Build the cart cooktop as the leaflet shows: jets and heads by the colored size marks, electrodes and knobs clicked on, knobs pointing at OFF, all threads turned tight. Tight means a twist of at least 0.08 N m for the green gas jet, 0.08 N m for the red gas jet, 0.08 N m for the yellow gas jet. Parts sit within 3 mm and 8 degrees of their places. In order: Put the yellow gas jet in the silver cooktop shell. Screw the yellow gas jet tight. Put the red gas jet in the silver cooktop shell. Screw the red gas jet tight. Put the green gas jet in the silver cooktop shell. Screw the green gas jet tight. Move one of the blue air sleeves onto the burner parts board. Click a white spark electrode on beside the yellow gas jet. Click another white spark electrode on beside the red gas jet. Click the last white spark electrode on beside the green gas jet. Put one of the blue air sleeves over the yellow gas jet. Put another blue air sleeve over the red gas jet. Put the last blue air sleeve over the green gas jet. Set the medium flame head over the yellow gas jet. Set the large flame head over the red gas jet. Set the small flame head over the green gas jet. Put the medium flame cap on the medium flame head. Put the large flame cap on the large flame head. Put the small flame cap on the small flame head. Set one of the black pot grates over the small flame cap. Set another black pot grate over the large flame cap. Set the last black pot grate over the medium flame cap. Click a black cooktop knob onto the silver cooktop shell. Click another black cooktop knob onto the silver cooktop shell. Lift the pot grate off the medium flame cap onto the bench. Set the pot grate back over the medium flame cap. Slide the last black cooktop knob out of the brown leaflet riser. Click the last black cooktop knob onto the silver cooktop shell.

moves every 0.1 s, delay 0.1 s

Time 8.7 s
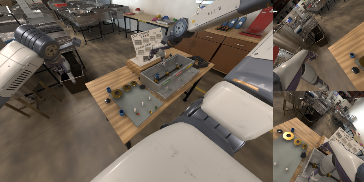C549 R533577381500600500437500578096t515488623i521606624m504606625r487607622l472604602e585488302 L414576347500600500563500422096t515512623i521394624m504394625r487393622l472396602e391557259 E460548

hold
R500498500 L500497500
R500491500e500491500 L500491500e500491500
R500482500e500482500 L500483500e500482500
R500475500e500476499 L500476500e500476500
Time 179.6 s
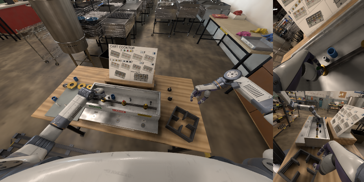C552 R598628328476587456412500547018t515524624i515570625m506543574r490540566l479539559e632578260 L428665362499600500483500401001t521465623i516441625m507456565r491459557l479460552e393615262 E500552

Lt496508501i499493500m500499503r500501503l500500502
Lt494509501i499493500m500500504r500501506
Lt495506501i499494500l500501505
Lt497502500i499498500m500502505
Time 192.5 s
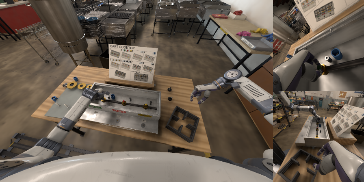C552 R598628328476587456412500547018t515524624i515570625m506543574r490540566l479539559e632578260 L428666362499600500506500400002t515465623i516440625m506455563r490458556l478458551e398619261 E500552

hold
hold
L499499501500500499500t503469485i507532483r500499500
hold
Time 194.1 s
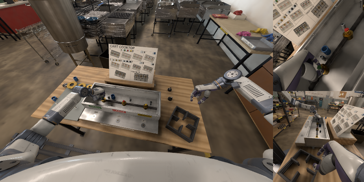C552 R598628328477587456412500547018t515524624i515570625m506543574r490540566l479539559e633578260 L427666362498600500446499416002t519465623i516440625m506455563r490457556l478458551e386608266 E500552

Lt500470485i507533482
hold
Lt499482493i503519492
Lt500498500i500502500
L500498500t500502500i500498500
Lt500504500i500497500
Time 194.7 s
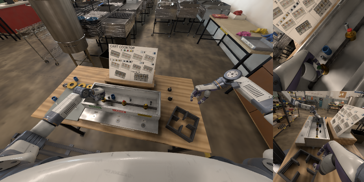C552 R598628328476587456412500547018t515524624i515570625m506543574r490540566l479539559e632578260 L427666362498600501452500412003t517465623i515439625m506455563r490457556l478458551e386608265 E500552

L499499501t500509500i500493500m500500502r500501502l500501501
L498499502500499500500i500493500m500501505r500501504l501502503
Lt499506501i500495500m500501504r500501503l501502506
Li500499500m500501507r500501506l500501503
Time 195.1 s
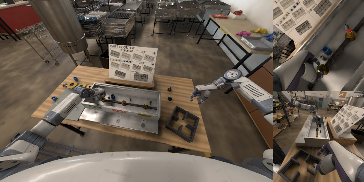C552 R598628328476587456412500547018t515524624i515570625m506543574r490540566l479539559e632578260 L427665362498600500452500412014t517473624i515432625m506456565r490458558l478459552e386608265 E500552

Lm500500506l500500502
Lt499500500m500500506r500501505l500500502
L500499500500499500500t499505500i500496500m500500502
L501492500500496500500t499509500i499492500m500500502
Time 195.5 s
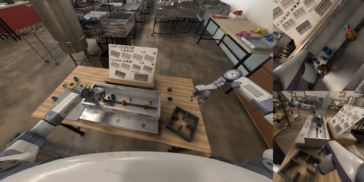C552 R598628328476587456412500547018t515524624i515570625m506543574r490540566l479539559e632578260 L427665362498600500452500412017t516476625i515430625m506457571r490459563l478460556e386608266 E500552

L503484501500493500500i500492500r500500501l500500502
L506484503500488500500t500505500
L510490504500483500500
L513496505500481499500
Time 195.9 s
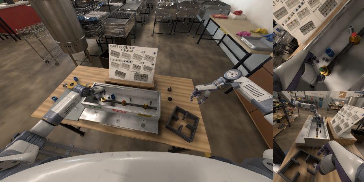C552 R598628328476587456412500547018t515524624i515570625m506543574r490540566l479539559e632578260 L428661363498600500459500409029t515483625i515423626m506457574r490460565l478460558e387609265 E500552

L514497506500481499500l501501501
L515497506500481500500
L515497506500481500500
L514497506500481500500
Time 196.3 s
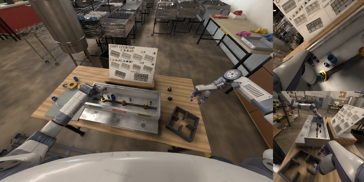C552 R598628328476587456412500547018t515524624i515570625m506543574r490540566l479539559e632578260 L434659365499600500488500401030t515484624i515422626m506457574r490460566l479461560e394615267 E500552

L514496506500481500500
L515496506500481500500
L515497506500481500500
L514498506500481500500
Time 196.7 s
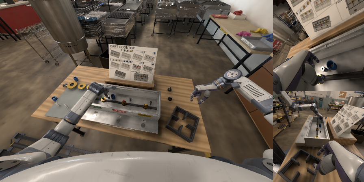C552 R598628328477587456412500547018t515524624i515570625m506543574r490540566l479539559e632578260 L439658367500600500512500401030t515484624i515422626m506457574r490460566l479461560e405620270 E500552

L513499505500482500500
L510505504500485500500
L506511503500489501500
L502510501500494501500
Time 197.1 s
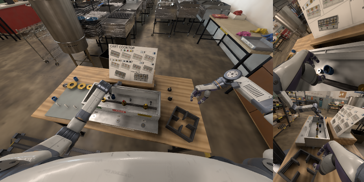C552 R598628328476587456412500547018t515524624i515570625m506543574r490540566l479539559e632578260 L445657369501600500540500408030t515484624i515422626m506457574r490460566l479461560e415623274 E500552

hold
hold
L500500500500500500500
L501502500
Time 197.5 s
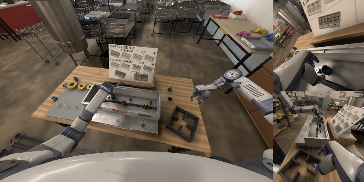C552 R598628328476587456412500547018t515524624i515570625m506543574r490540566l479539559e632578260 L446660370500600500545500411030t515484624i515422626m506457574r490460566l479461560e418624274 E500552

L503509500
L505517500499501500500t500495500i500505500
L505521500
L503521500t500495500i500505500
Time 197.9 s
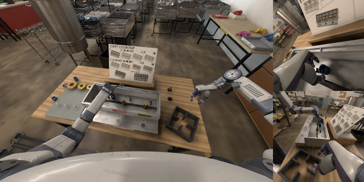C552 R598628328476587456412500547018t515524624i515570625m506543574r490540566l479539559e632578260 L447663370500600499544499410029t515484625i515423626m506457574r490460566l479461560e419624274 E500552

L501514499t500495500i500505500
Lt500496500i500505500
Lt500496500i500505500
Lt500499500i500501500
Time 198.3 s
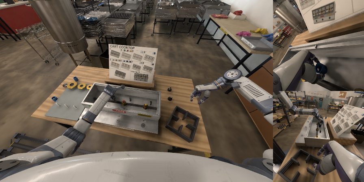C552 R598628328476587456412500547018t515524624i515570625m506543574r490540566l479539559e632578260 L448669369500600499544499410020t515478625i515429626m506457574r490460566l479461560e420625273 E500552

Lt500496499i500505499l500500499
Lt501491498i501509498m500500497r500500498l500500498
Lt501488497i501512497r500500497l501500497
Lm500500497
L499499500t500488497i501512497m500500497r500500497l501500497
L499491500m500500497r500500497
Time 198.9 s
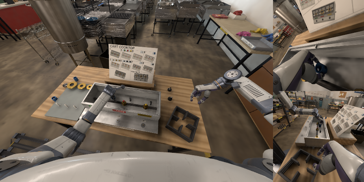C552 R598628328476587456412500547018t515524624i515570625m506543574r490540566l479539559e632578260 L448669369500600499544499410017t515476624i515431625m507457571r491460563l479461557e420625273 E500552

L497480500m500500497l500500497
L488470500t501489498m500500497r499500497
L477464500
L469460500500501500500m500500497r500499497l500499498
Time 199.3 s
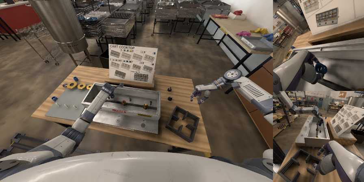C552 R598628328476587456412500547018t515524624i515570625m506543574r490540566l479539559e632578260 L445662369500600499544499410017t515476624i515431625m507457567r491460560l479461554e418624273 E500552

L466457499
L464457499500501500500e472485503
L462459499500501500500m500499498r499499499l500499499
L456468499500502500500
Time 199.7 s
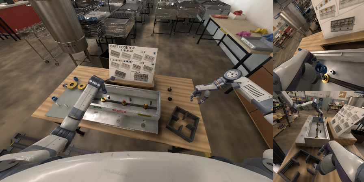C552 R598628328476587456412500547018t515524624i515570625m506543574r490540566l479539559e632578260 L432645369500600500543500410017t515476624i515431625m507457565r491459557l479460552e408620274 E500552

L452479499500504500500
L447490498500504500500m500499499r500499499l500499499
L445497498500504500500
L443503499500504500500
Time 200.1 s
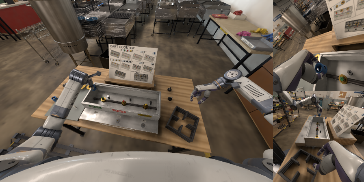C552 R598628328476587456412500548018t515524624i515570625m506543574r490540566l479539559e632578260 L413635369500600500539500408018t515476624i515431625m507455563r490458557l478459551e396614272 E500552

L445508499501504500500
L451519499501503500500
L456531498
L462539499500501500500
